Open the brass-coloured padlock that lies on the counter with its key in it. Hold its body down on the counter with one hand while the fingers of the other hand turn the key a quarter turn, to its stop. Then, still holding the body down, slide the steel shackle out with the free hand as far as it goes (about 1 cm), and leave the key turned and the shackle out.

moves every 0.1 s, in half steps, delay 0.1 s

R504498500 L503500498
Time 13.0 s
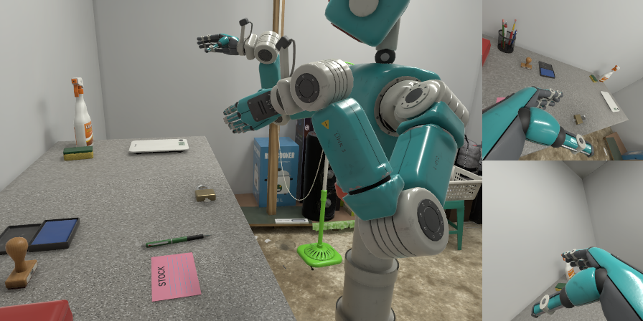C518 R476495487406521473467467588063t510492581i514569582m503570583r492570580l481569568e530537507 L503520395492517598591461514063t510508581i514431582m503430583r492430580l481431568e552550350

hold
Rr500493501l500499501
Ri501500500m501500500r500472496l501484505 L503498501
R502500499i502500500r501461481l504464497
Rm501500500r502467465l505460479
Rm501500500r501484469l503475470
Rr501497482l501492476
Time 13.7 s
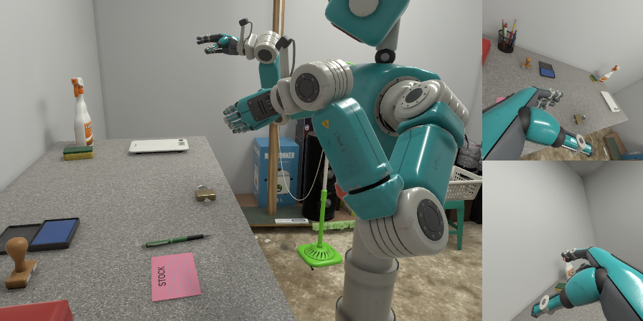C518 R475495487406521473467467588063t510492581i516569582m504570583r493527554l486527558e530537507 L503519395492517598591461514063t510508581i514431582m503430583r492430580l481431568e552550350

Rl500501490
Rl500500497
Rl501500499 Lm500501500
Rl500500498 Li499500500m500513499r500507501l500501501
Li497500500m500529490r500528496l501516505
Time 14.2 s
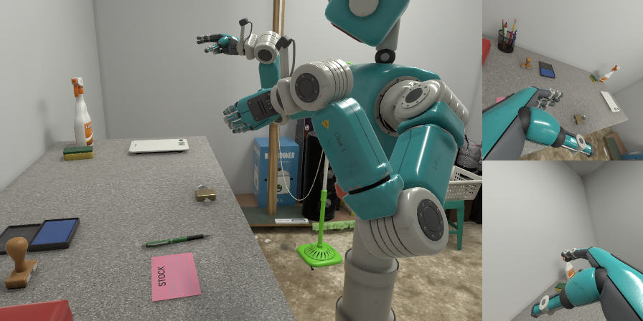C518 R475495487406521473467467588063t510492581i516569582m504570583r494527544l486525541e530537507 L503519395492517598591461514063t510508581i514431582m503434583r492431581l481432568e552550350

Rl500500499 Li497500500m501536475r501542478l504536497
Li497500500m501526472r502533465l505540479
Lm501512480r501515469l503525470
Lr500502486l501507477
Lm500501495r500500498l500500490
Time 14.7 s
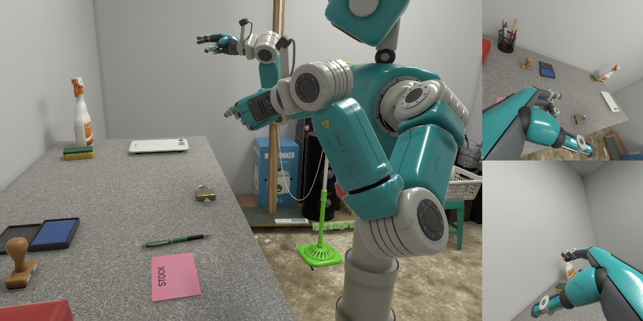C518 R475495487406521473467467588063t510492581i516569582m504570583r494527544l486525540e530537507 L503519395492517598591461514047t510508581i510431582m504471553r493474546l486475544e552550350

Lt500499500i500501500m500500496r500500498l500500495
R505510497507496496500 L506508503502502511500t500486501i500512501l500500497
R507530489519492489500 L511520512503504526500t500486501i500514501
R510552481531486482500 L516534521503504542500t500487500i500513500
R509568476542480476500 L522546526503502554500t500491500i500511500
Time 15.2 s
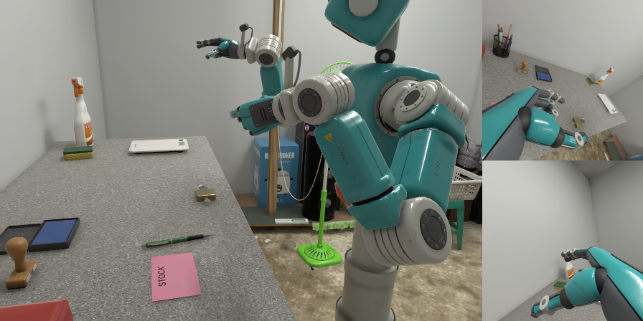C518 R476501485410532471459459581063t510492581i516569582m504570583r494527544l486525540e533539509 L505524397492514599597477511027t510494582i510445583m504471549r493474544l486474539e557557354

R510578473546478471500 L525554532502498559500t500492500
R509582472548478470500 L526558533499494563500t500492500i500505500
R508584470548476470500 L526562533494490561500t500500499i500505499
R508588470548476470500 L526564533491484561500t501486496i502520494m500500499r500500499l501500499
R507590468548478470500e524500509 L526564533487480558500t500493499i501507499m501500500l501500500e583524572
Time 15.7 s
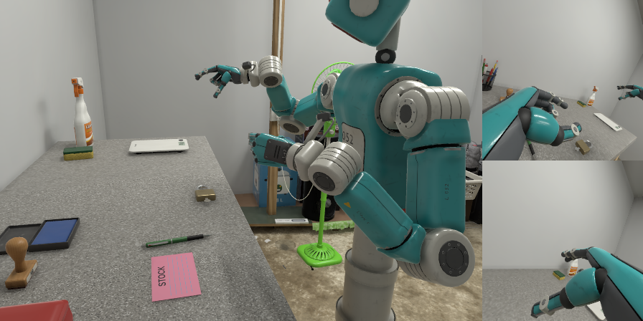C518 R478524477429566476432444548063t510492581i516569582m504570583r494527544l486525540e542545510 L510539406478509597593532518010t510485581i510458582m504471548r493474544l486474539e578573371

R507592468546478471500e516490512 L525564532484476556500t502479493i503516493m500500499r500500498l500500499e574512573
R509594467546478471500 L525566532478474554500t500505502i499490503m500500501r500500501l500500501e564502567
R509596467548476470500 L524566530474472552500t499509502r500500501e552496562
R509600467548476470500 L524564530469472550500e540492562
R506602466548478470500 L524562530465472548500e531490558
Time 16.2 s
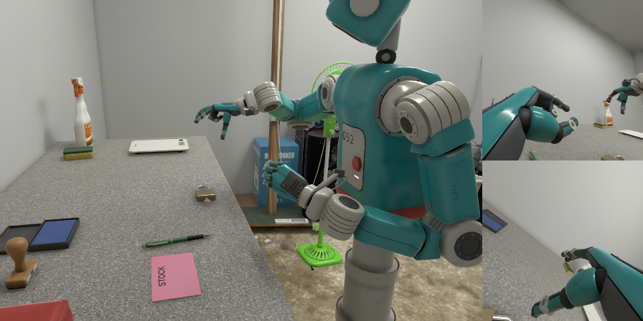C518 R480551470452588497412453508063t510492581i516569582m504570583r494527544l486525540e543543512 L516556415451511587562574525009t510483582i510455583m504471549r493474544l486474540e595573390

R508604465546478471500 L523562528462472547500e523490547
R510606464546478471500 L522562526460472544500e514492531
R510592469541480474500 L522560526458474543500e507494517
R507570475531484482500 L522558526454476540500e501498506
R505542485519490489500 L521558525453476539500e499500505
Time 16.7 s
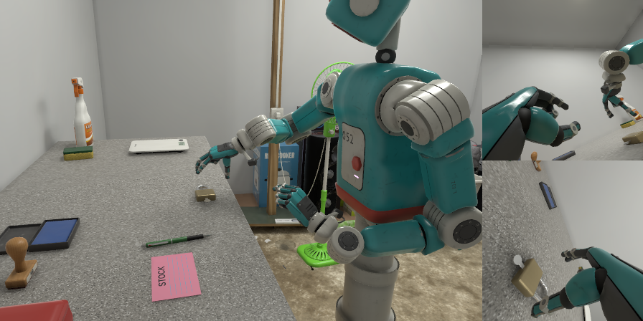C518 R482576463471592526406476477063t510492581i516569582m504570583r494527544l486525540e538553503 L520573422427515567524597504012t510485582i510454583m504471549r493474544l486474540e598571398

R503516494 L520558523451478535500e496502505
R503502498 L516548521457482529500e496504500
L512534514466488522500e494504494
L508520507480494514500e496502493
L504508502491496505500e497502495
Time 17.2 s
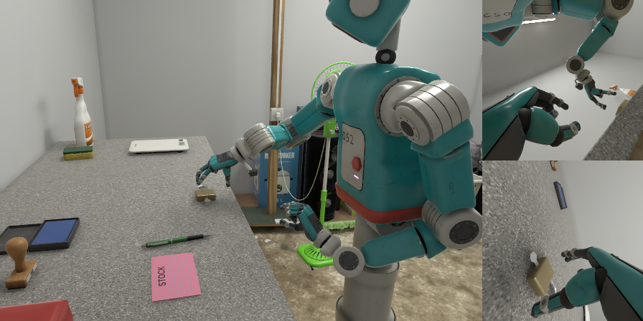C518 R482578462472592528405479475063t510492581i516569582m504570583r494527544l486525540e537554502 L523584427415516550503596473012t510485582i510454583m504471549r493474544l486474540e597572398

Le499500498
L502500499500500500500
hold
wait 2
L503498498
R503498498 L504498495
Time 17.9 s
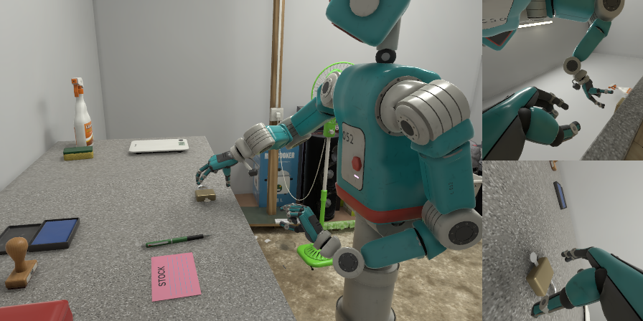C518 R482578462472592528405479475063t510492581i516569582m504570583r494527544l486525540e538554503 L523584427415516549502596472012t510485582i510454583m504471549r493474544l486474540e597572397

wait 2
L502498499
hold
R500498500499500498500
R488500507494500490500
R476508514490500483500
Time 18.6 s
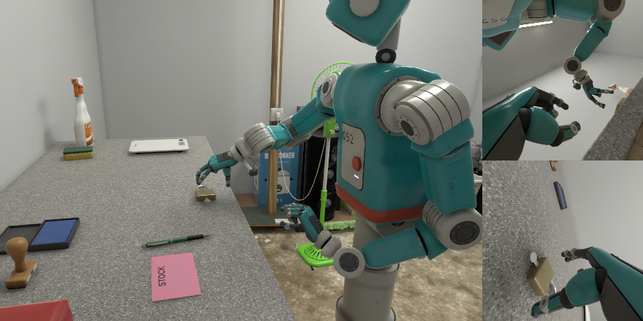C518 R482578462474593527405480475063t510492581i516569582m504570583r494527544l486525540e537553503 L523584427415516549502596472012t510485582i510454583m504471549r493474544l486474540e598571397

R472526516489500481500
R475540517490500483500
R486536512
R495526507498500497500
R501514502
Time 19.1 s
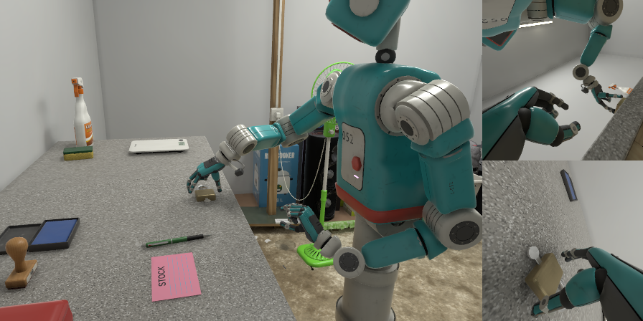C518 R476586466487597520403492476063t510492581i516569582m504570583r494527544l486525540e536553502 L523584427415516549503596472012t510485582i510454583m504471549r493474544l486474540e598571397

hold
hold
Rt500501500i500499500m500499500
Rt500507501i500493501m500495500
Rt500507501
Rt500506500i500494500m500495500
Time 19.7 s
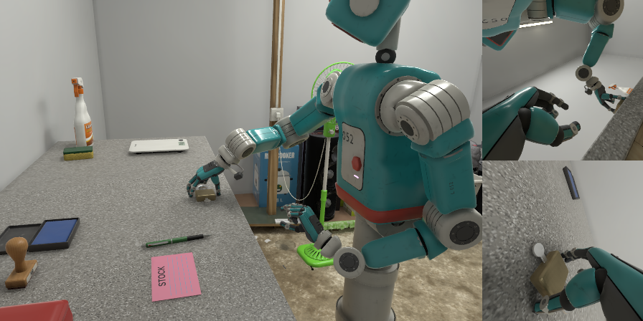C518 R476587467487597520403492476057t510498582i516564583m504566583r494527544l486525540e536553502 L523584427415516549503596472012t510485582i510454583m504471549r493474544l486474540e598571397

Rt500505500i500496500m500495500
Rt500505500i500496500m500495500
Rt500506500i500495500m500495500
Rt500501500m500495500
Ri500501500m500495500
Rt500511500i499496500
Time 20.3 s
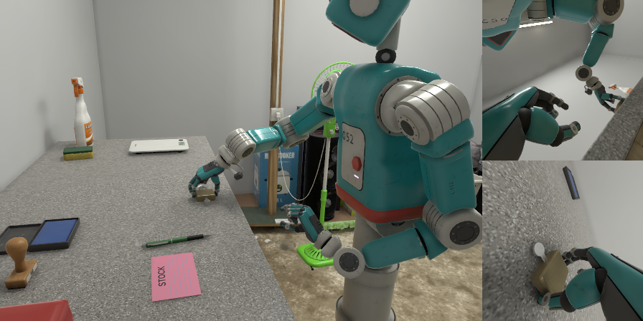C518 R476587467487597520403492476048t510501582i516559583m504559583r494527544l486525540e536553502 L523584427415516549503596472012t510485582i510454583m504471549r493474544l486474540e598571397

Rt501528496i499488499m500490498r500500498l500500498
Rt503541488i499481498m500483496l501500498
Rt504541486i499480497m499481495
Ri498478496m499479494r500500498l501500498
hold
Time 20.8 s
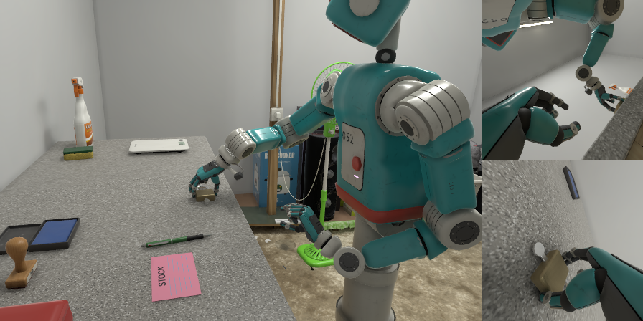C518 R476587467487597520403492476044t510504582i516558583m504559583r494527542l487525538e536553502 L523584427415516549503596472012t510485582i510454583m504471549r493474544l486474540e598571397

Rr500500498
Rt504540485r500500498l500500498
hold
R502494499
R502488499r500500498l500501499
R503478494499494503500
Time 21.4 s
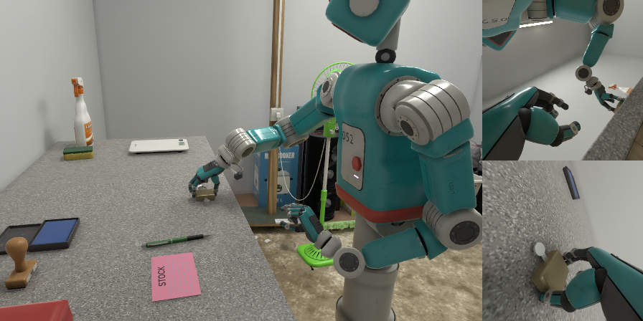C518 R476587467487597520403492476044t510505582i515558583m504559583r494527539l486525535e536553502 L523584427415516549503596472012t510485582i510454583m504471549r493474544l486474540e598571397

R506468487499488503500
R512466477500476500500
R517472465500462500500
R520480458500452500500
R520488458500450500500
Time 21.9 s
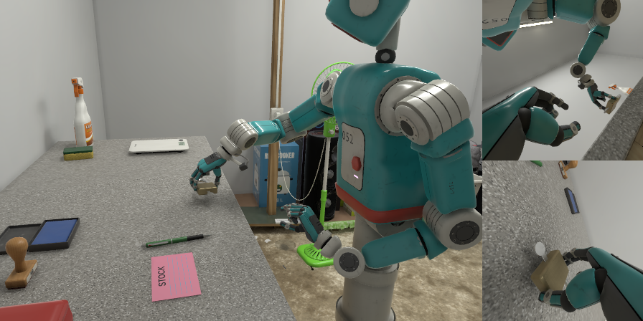C518 R478581461483597516411491456044t510505582i515558583m504559583r494527537l486526534e535549504 L523584426415516549503596472012t510485582i510454583m504471549r493474544l486474540e598571397

R523492459500452500500
R523494459500452500500
R524496458500450500500
R525498460500450500500
R525498460500452500500
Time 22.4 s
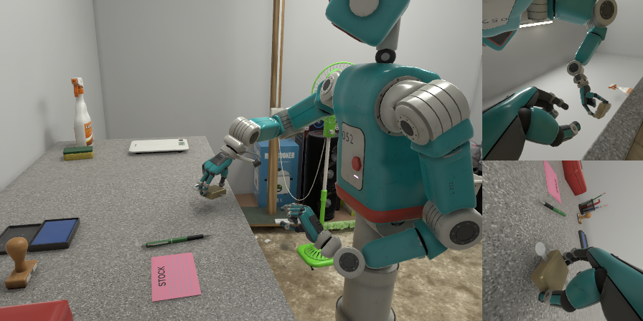C518 R484579450477597507440492421044t510505582i515558583m504559583r494527537l486526534e533547505 L523584427415516549503596472012t510485582i510454583m504471549r493474544l486474540e598571397

R527498459500452500500
R527498459500450500500 L499502503500502500500
R528498461500450500500 L496506509500504500500
R528500461500450500500 L489510518499506498500
R530502460500450500500 L485512522499508498500
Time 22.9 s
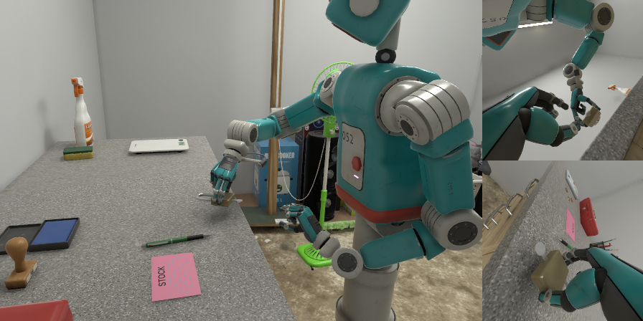C518 R490580440477597497480492402044t510505582i515558583m504559583r494527537l486526534e530548502 L522585428416517551502596472012t510485582i510454583m504471549r493474544l486474540e595572398

R531510461500452500500 L481514523501508497500e467512498
R533522460500452500500 L476512523501508497500e462512494
R526528469500464500500 L478510517e465510495
R514530485500480500500 L483506507500504500500
R507522496 L491502501
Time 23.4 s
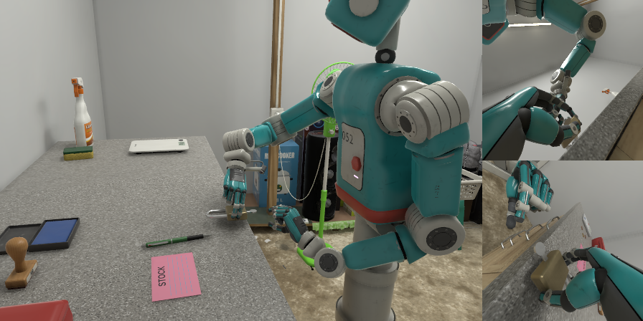C518 R497585431480597488519492402044t510505582i515558583m504559583r494527537l486526534e527552496 L516588434419518556502596472012t510485582i510454583m504471549r493474544l486474540e587575397

L497500499
hold
hold
hold
R502500499
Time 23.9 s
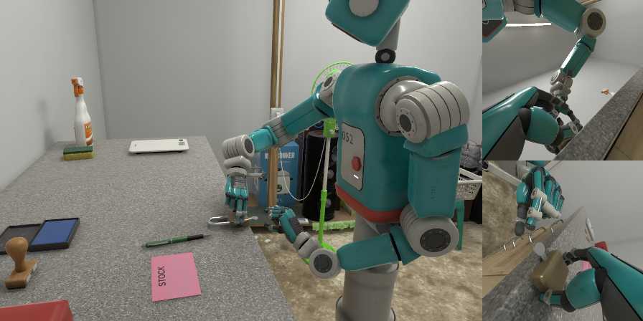C518 R497587431480597488520492402044t510505582i515558583m504559583r494527537l486526534e527552496 L515588434420518557502596472012t510485582i510454583m504471549r493474544l486474540e587575397

R502506499
R503510498t502540485r499501500l500501500
R503512498
R502510499500500500500
hold
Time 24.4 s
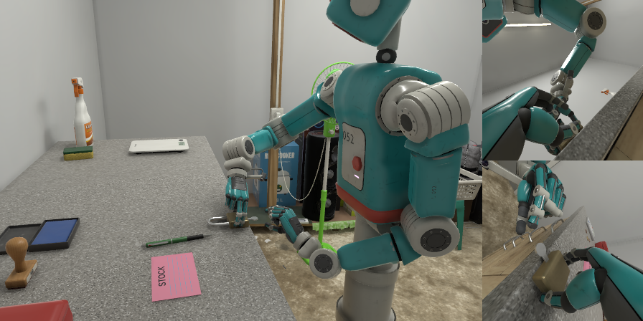C518 R498588430480597487520492402044t508504582i515558583m503558582r493527537l486527534e527553495 L516588434420518557502596472012t510485582i510454583m504471549r493474544l486474540e586575397

hold
hold
R502510499 L484500496498502513500
Rt505540486r500501499 L468500493497506523500
L465500492497504518500e450506485
L474500492e468504484
